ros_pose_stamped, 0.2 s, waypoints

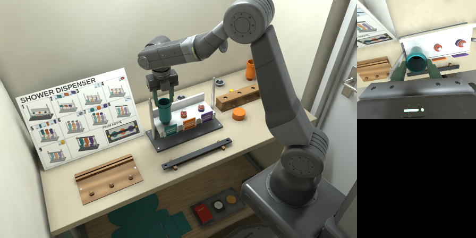R 560 196 200, 0 0 -100, -22 -97 0, 51. Base. Camera -230 614 907, 63 -39 -67, -54 -84 -3
pose: {position: {x: 0.5596, y: 0.1962, z: 0.1998}, orientation: {x: 0.994, y: -0.112, z: -0.001, w: 0.001}}
gripper: {position: 0.0507}
base: {forward: 0.0000, left: 0.0000, turn_left: 0.000}

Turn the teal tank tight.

pose: {position: {x: 0.5596, y: 0.1963, z: 0.1992}, orientation: {x: 0.943, y: -0.333, z: -0.002, w: 0.001}}
gripper: {position: 0.0408}
base: {forward: -0.0001, left: -0.0002, turn_left: 0.000}
